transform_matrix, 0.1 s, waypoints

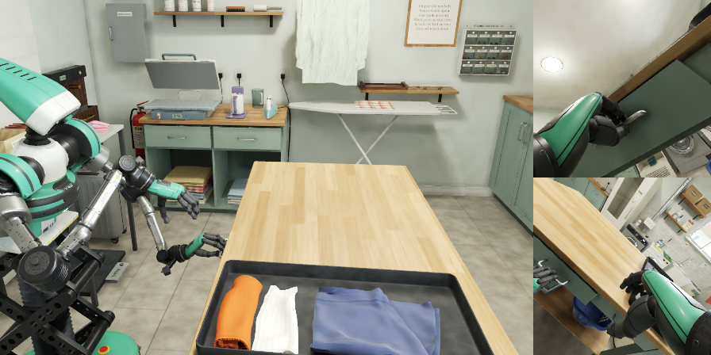R 523 -99 288, 20 4 -98, 96 20 21, 70, tips 14 4 125, 21 89 125, 4 89 126, -13 89 122, -27 90 109. L 605 113 44, 96 0 -27, -27 1 -96, 0, tips 16 -42 124, 22 -54 125, 5 -53 125, -12 -56 122, -28 -55 109. Base. Camera 875 -1266 879, -7 93 -37, 100 8 0
right matrix: -0.201 0.958 0.203 0.523 0.980 0.198 0.037 -0.099 -0.004 0.206 -0.979 0.288; gripper: 0.070; thumb: 0.014 0.004 0.125; index: 0.021 0.089 0.125; middle: 0.004 0.089 0.126; ring: -0.013 0.089 0.122; little: -0.027 0.090 0.109
left matrix: -0.003 -0.270 0.963 0.605 -1.000 0.013 0.000 0.113 -0.013 -0.963 -0.270 0.044; gripper: 0.000; thumb: 0.016 -0.042 0.124; index: 0.022 -0.054 0.125; middle: 0.005 -0.053 0.125; ring: -0.012 -0.056 0.122; little: -0.028 -0.055 0.109
base: 0.000 0.000 0.000

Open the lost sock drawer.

right matrix: -0.201 0.958 0.203 0.523 0.980 0.197 0.037 -0.098 -0.005 0.207 -0.978 0.288; thumb: 0.015 0.004 0.125; index: 0.021 0.088 0.126; middle: 0.004 0.088 0.126; little: -0.027 0.091 0.109
left matrix: -0.011 -0.230 0.973 0.582 -1.000 0.007 -0.010 0.114 -0.004 -0.973 -0.230 0.045; gripper: 0.001; thumb: 0.019 -0.070 0.109; index: 0.020 -0.040 0.119; middle: 0.005 -0.047 0.121; ring: -0.012 -0.052 0.120; little: -0.028 -0.053 0.109
